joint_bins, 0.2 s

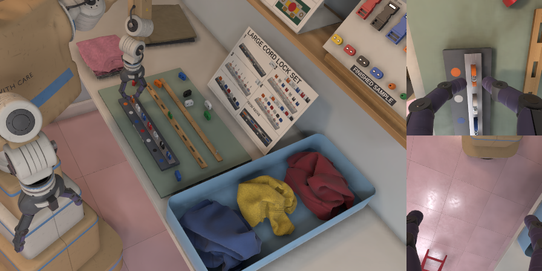R joints 120 11 -102 91 -83 29 78, 388 -130 350, 0 0 -100, 0 100 0, 126, tips 0 -74 146, 0 74 147. L joints 57 109 -132 131 -18 -31 -24, 22 473 62, 0 2 -100, 33 94 2, 19, tips 0 18 146, 0 -17 147. Torso joints 560. Base. Camera 812 -316 1153, -33 57 -75, 77 63 14

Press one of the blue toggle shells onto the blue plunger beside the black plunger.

128 128 128 127 128 128 128 255 128 128 128 128 128 128 126 122 158 139 93 123 157 45 128 128 128 128 128 128 128 128 128 128
